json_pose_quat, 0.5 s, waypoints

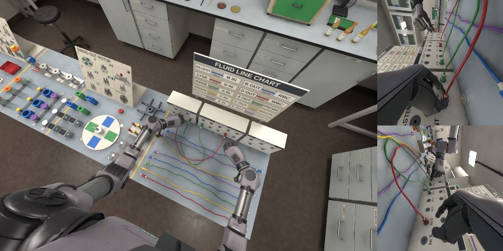R 485 -118 111, 74 10 -66, 16 94 32, 11, tips 15 28 125, 22 64 125, 5 44 74, -11 40 66, -27 38 59. L 543 233 62, 79 1 -61, -19 95 -24, 4, tips 15 -33 124, 21 -59 125, 5 -45 62, -12 -43 56, -28 -40 51. Base. Camera 211 23 925, 33 15 -93, 42 -91 0
{"right": {"position": [0.485, -0.118, 0.111], "rotation": [0.395, 0.138, 0.901, 0.114], "gripper": 0.011, "thumb": [0.015, 0.028, 0.125], "index": [0.022, 0.064, 0.125], "middle": [0.005, 0.044, 0.074], "ring": [-0.011, 0.040, 0.066], "little": [-0.027, 0.038, 0.059]}, "left": {"position": [0.543, 0.233, 0.062], "rotation": [0.438, -0.141, 0.885, -0.066], "gripper": 0.004, "thumb": [0.015, -0.033, 0.124], "index": [0.021, -0.059, 0.125], "middle": [0.005, -0.045, 0.062], "ring": [-0.012, -0.043, 0.056], "little": [-0.028, -0.040, 0.051]}, "base": [0.000, 0.000, 0.000]}

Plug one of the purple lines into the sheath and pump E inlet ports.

{"right": {"gripper": 0.010}, "left": {"position": [0.463, 0.241, 0.098], "gripper": 0.010, "thumb": [0.015, -0.028, 0.124], "index": [0.021, -0.064, 0.125], "middle": [0.005, -0.043, 0.072], "ring": [-0.012, -0.039, 0.064], "little": [-0.027, -0.037, 0.057]}}
